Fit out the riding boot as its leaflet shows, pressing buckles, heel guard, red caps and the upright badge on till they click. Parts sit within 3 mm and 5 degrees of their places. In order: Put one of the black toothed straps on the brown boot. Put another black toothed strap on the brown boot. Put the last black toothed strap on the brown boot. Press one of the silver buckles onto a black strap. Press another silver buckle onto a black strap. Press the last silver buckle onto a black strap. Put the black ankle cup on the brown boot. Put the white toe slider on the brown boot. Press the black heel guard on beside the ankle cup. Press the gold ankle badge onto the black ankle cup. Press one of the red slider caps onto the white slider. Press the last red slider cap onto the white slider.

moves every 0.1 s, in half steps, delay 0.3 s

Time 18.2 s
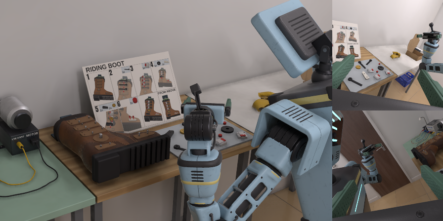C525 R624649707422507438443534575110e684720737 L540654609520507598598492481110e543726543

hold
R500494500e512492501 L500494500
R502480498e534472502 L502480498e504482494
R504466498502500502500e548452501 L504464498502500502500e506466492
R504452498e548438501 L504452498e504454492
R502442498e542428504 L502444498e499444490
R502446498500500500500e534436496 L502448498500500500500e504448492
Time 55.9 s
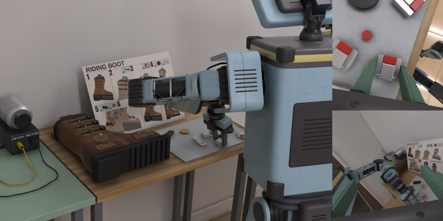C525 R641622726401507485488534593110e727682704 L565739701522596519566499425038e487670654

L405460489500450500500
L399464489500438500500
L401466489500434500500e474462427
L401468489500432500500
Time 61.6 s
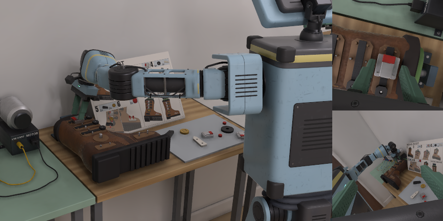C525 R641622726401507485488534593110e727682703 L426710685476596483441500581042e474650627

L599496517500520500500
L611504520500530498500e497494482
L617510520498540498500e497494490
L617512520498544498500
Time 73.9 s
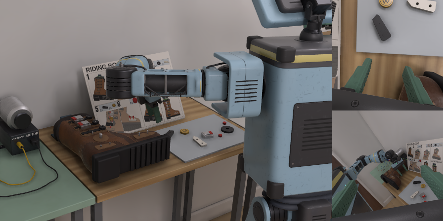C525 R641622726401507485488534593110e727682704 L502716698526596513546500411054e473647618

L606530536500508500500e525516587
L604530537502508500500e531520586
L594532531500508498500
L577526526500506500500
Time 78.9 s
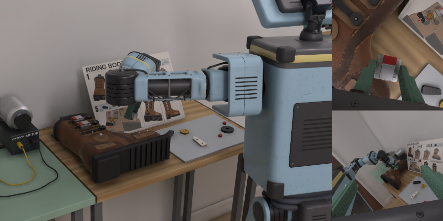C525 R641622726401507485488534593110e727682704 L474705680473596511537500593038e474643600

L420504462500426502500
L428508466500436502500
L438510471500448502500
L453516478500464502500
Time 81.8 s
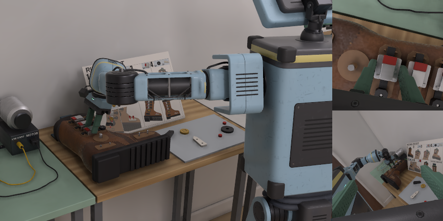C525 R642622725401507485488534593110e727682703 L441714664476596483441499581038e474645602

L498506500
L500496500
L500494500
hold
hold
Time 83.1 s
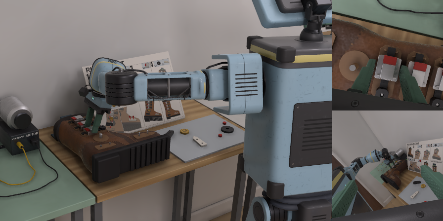C525 R641622725401507485488534593110e727682704 L441712664476596483442499581042e474644602

L570482534500508500527
L591486545498522500500
L603492551498532500500
L605496551498540500500
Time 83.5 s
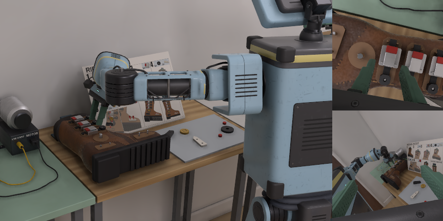C525 R641622725401507485488534593110e727682704 L449705668476596483443500582042e474644603

L605498551500544500500
L605502551500544500500
L605504551500544500500e501510564
L605506551500544500500
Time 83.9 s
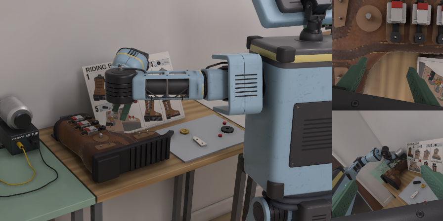C525 R641622726401507485488534593110e727682704 L468703678472595488461500592069e473646609

L605508551500546502500
L605516551500546502500
L605518551500544500500
L605522549500544500500e527520589
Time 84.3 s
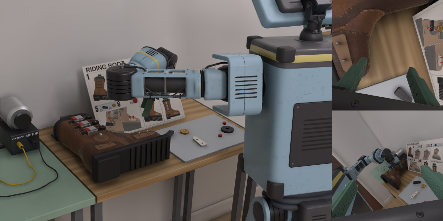C525 R641622726401507485488534593110e727682704 L494704690469595499498500600069e474650627

L605524549500544500500
L603526551500544500500
L603530551500544500500
L601534549500546500500
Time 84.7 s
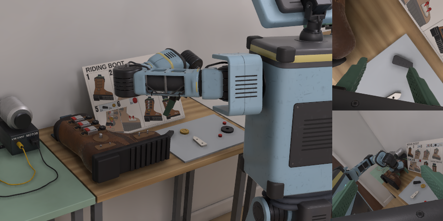C525 R641622726401507485488534593110e727682704 L514708700469595508528500596069e477654641

L601536549502544500500e552522571
L601538547502544500500e556520569
L599540547502544500500e559522563
L599542547502546500500
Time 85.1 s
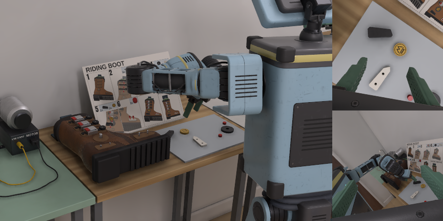C525 R641622726401507485488534593110e727682704 L536715711473595518558501581069e487660659

L597540547502544500500
L586542539500538500500
L572538534502532500500
L551532525502520500500
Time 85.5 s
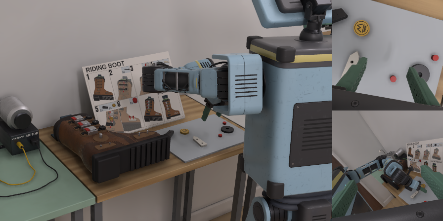C525 R641622726401507485488534593110e727682704 L558723721480594527582500558069e500664673

L531526516500510500500
L514516507
L504506502
hold
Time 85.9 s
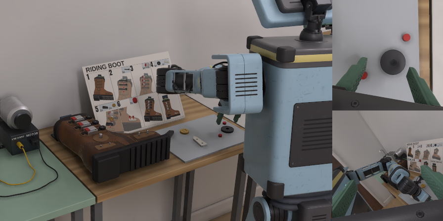C525 R641622726401507485488534593110e727682704 L573732729487594531593501537069e512669681

hold
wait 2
L498498500
hold
hold
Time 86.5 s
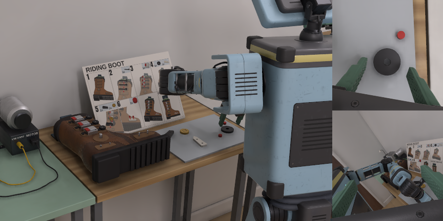C525 R641622726401507485488534593110e727682704 L575734730487594531593501536069e514670682

hold
L498512504
L499526510502500498500
L497530510
L496526508500500500500
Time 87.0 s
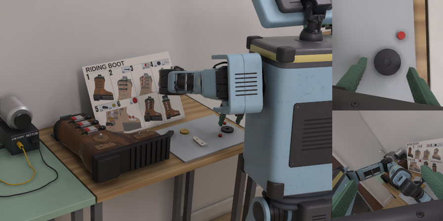C525 R641622726401507485488534593110e727682704 L575734730487594531593501536069e514671682

L498518506
L500510504
hold
hold
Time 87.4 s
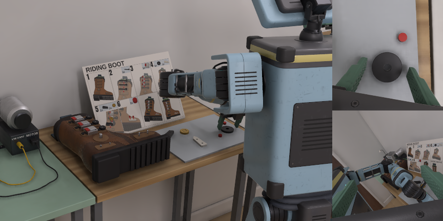C525 R641622726401507485488534593110e727682704 L574739732488594532593500536069e514673681

L498500500500500500475
hold
L500500500
hold
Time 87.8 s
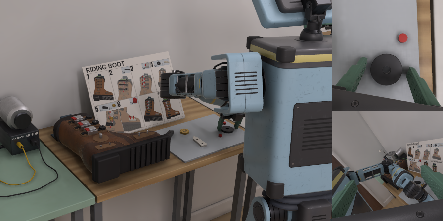C525 R641622726401507485488534593110e727682704 L574740732488594532593500536069e515673681

hold
hold
L500484500500500500490e496484504
L496466498
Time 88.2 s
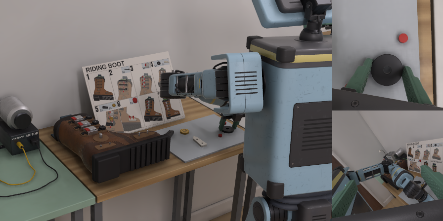C525 R641622726401507485488534593110e727682704 L574740732488594532593500536053e515673681

L477452487
L456450472500498500500
L432448460500494500500
L413450447498490500500
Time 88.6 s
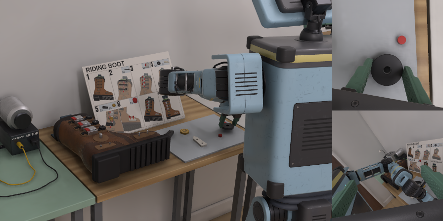C525 R641622726401507485488534593110e727682704 L574735732488594532593500536052e514671682

L407452443498488500500
L405456441498488500500e422462426
L405458443500488500500e428460418
L403458441500486500500
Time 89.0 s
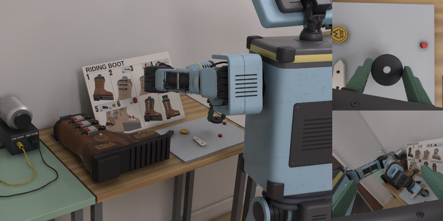C525 R641622726401507485488534593110e727682703 L555723720486594531591500542052e496663669

L401460441498486500500
L401464439498486500500
L401468441500486500500
L403472441500488500500
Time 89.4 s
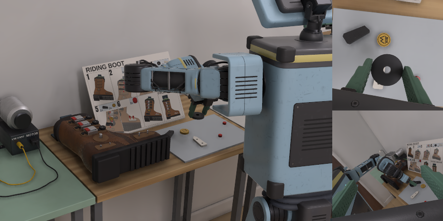C525 R641622726401507485488534593110e727682703 L535714708483594530587500550052e481655649

L401474439498488500500
L399478437498486500500
L399482437500486500500
L401486437500488500500
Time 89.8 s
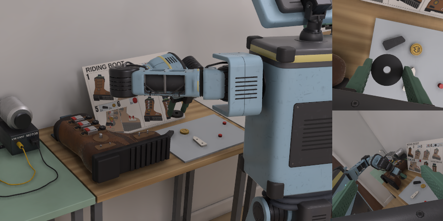C525 R641622726401507485488534593110e727682703 L513707694481594528581499558052e473649623

L399490439498488500500
L399494439498486500500
L399498437500486500500e529488410
L397500437500486502500
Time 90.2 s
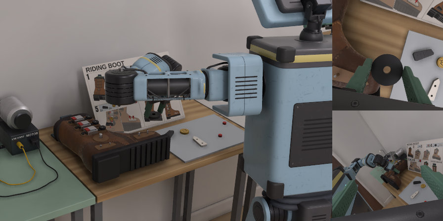C525 R641622726401507485488534593110e727682703 L494704682478594526576500565052e474644602

L399504437500486502500
L401502439500488500500
L411508445500490500500
L423512454500490500500e514500471
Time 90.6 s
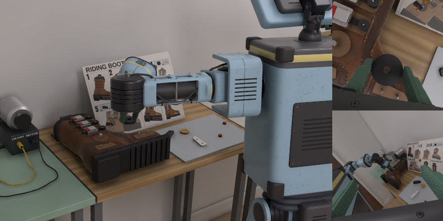C525 R641622726401507485488534593110e727682704 L469703667475594523568500573052e481639579

L444514467
L465516480
L483514489
hold
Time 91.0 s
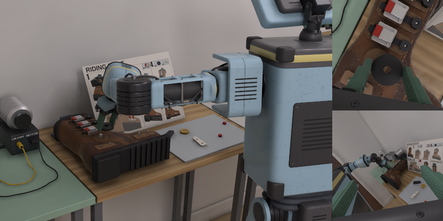C525 R641621725401507485488534593110e727682704 L452705657474594522563499577052e485638572

hold
hold
hold
hold
L502500500
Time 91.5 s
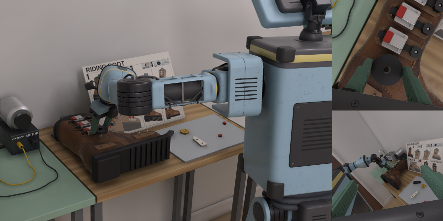C525 R641622726401507485488534593110e727682704 L450707655474594522563500577052e485638572

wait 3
L502508500
L504514498
L502514500
L500512500
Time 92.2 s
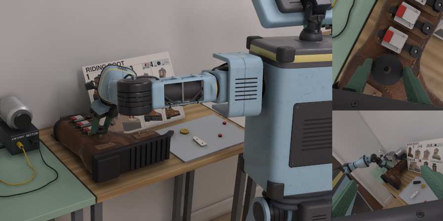C525 R641622726401507485488534593110e727682704 L451707655474594522563500577052e485638572

L500514500
L500518500
L500522500
L500520500
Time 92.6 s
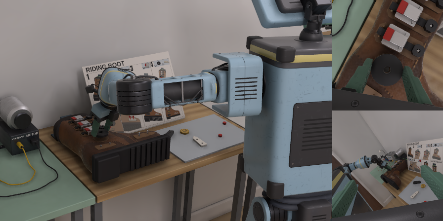C525 R641622726401507485488534593110e727682704 L451710655473594522563500577052e485638573

L500512500
hold
hold
hold
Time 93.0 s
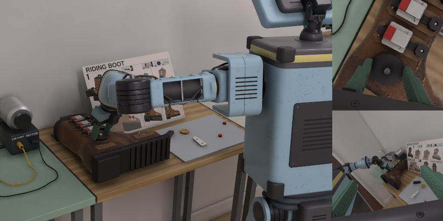C525 R642622726401507485488534593110e727682704 L451713655473594522563501577052e484638574

L502506500500500498510
L502498500500500498506
L500484502500500498500
L500470502
L508468504
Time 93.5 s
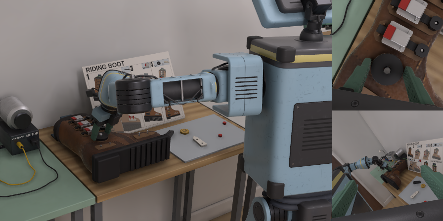C525 R641622726401507485488534593110e727682704 L451714655473594521563501577061e484638574

L521470509
L543470522
L566470533500502500482e493508512
L586476541500506500500e487512523
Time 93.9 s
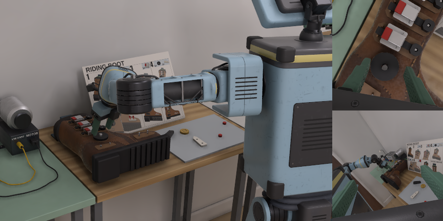C525 R641622726401507485488534593110e727682704 L452708656474594521563500577058e485638573

L597480547498510500500
L603486549498510498500
L603492549498510498500
L603502549500512498500
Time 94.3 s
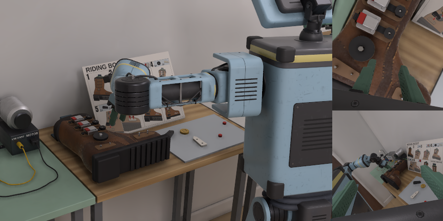C525 R641622726401507485488534593110e727682704 L468702664474594522566500575040e483639575

L603510551500512498500
L603520549498512498500
L601530549498512500500
L599540547500510500500
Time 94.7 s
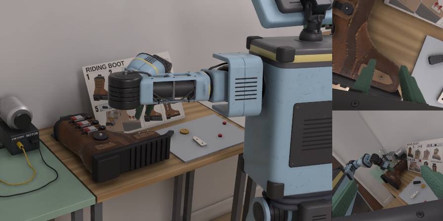C525 R641622726401507485488534593110e727682704 L490701674477595523572500570040e477641588

L597546545500510498500e498532618
L592552543498512498500e508534618
L588556543500512498500e520538615
L590562541500512498500
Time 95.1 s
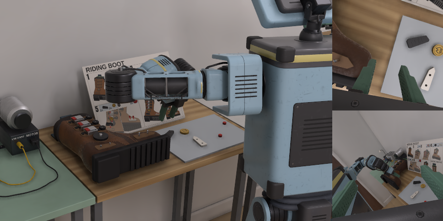C525 R641622726401507485488534593110e727682704 L512709685480595524577500564040e473647612

L586562541500512498500
L576558536500510498500
L564552529500508500500
L545542520500506500500
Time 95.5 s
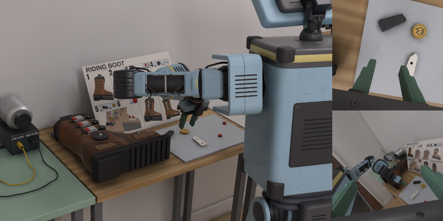C525 R641622726401507485488534593110e727682704 L534723695483596525583500556040e479659642

L527532511
L512518505
hold
hold
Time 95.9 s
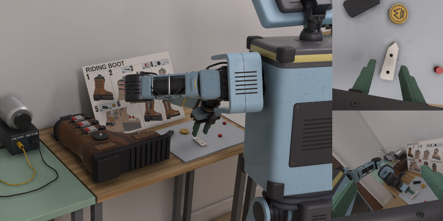C525 R641622726401507485488534593110e727682704 L543732700484596525585500552040e484665652

hold
hold
L498514502
L496528504500502500500
L496532504
